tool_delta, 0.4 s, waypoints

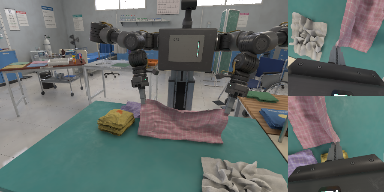R -3 318 720, 12 94 -31, -29 -26 -92, 2. L 362 319 624, -27 94 -20, 24 26 94, 2. Base. Camera 1277, 0 37 93, 100 0 0

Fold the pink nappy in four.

R498547514497500500498 L498454514503500499498 B500500500
